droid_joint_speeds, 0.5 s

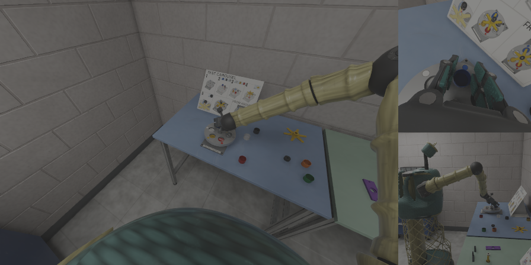R joints 114 10 45 107 34 39 112, 803 132 879, 67 32 -66, 43 -90 0, 37. Torso joints 616. Camera 126 27 1466, 66 24 -71, 34 -94 0

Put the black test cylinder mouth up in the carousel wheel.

[0.02, 0.00, 0.00, 0.01, 0.02, 0.00, -0.01, 0.52, 0.000]
